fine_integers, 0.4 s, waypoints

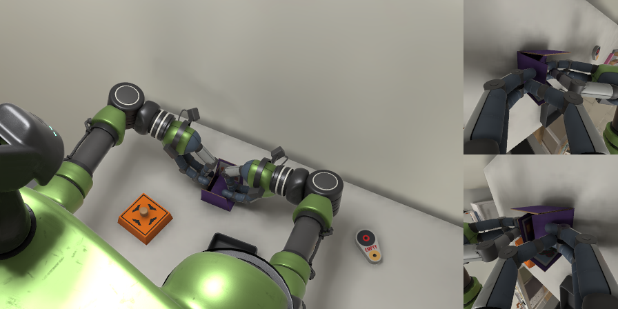R 576 13 45, -2 71 -71, 1 -71 -71, 0, tips 0 14 131, 12 15 147, -12 14 147. L 576 47 58, 1 -63 -78, 2 -78 63, 0, tips 0 -14 131, 12 -16 147, -12 -16 147. Base. Camera -187 -345 1457, 50 23 -84, 44 -90 2
57610,1314,4469,-23575,-262,195,0,0,1352,13145,1151,1496,14681,-1152,1420,14694,57566,4727,5769,24630,240,28,0,0,-1391,13104,1151,-1583,14687,-1152,-1586,14725,0,0,0

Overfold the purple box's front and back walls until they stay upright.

57584,1337,4413,-23569,-263,205,0,0,1366,13166,1152,1400,14584,-1151,1394,14614,57567,4040,5464,23561,251,-16,0,0,-1491,13026,1151,-1417,14636,-1152,-1465,14651,-13,10,2
